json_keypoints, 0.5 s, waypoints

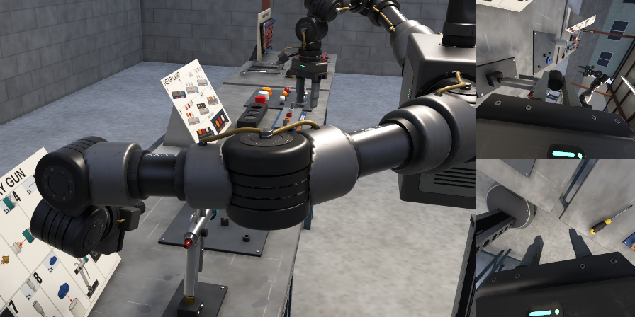R 379 -391 247, 0 0 -100, 73 -68 0, 52. L 581 370 230, 3 -93 -35, -7 -36 93, 26. Base. Camera 222 1080 624, 22 -91 -36, -97 -25 2
{"right": {"points": [379.2, -391.1, 366.7, 353.0, -366.3, 246.8, 405.5, -415.5, 246.7]}, "left": {"points": [576.6, 482.4, 272.1, 578.9, 362.0, 251.2, 582.1, 378.5, 207.9]}, "base": [0.0, 0.0, 0.000]}

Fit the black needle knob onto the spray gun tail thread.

{"right": {"points": [378.9, -390.6, 366.4, 352.6, -365.9, 246.5, 405.2, -415.1, 246.4]}, "left": {"points": [499.4, 504.4, 168.6, 505.9, 384.3, 174.5, 501.0, 384.8, 155.1]}}
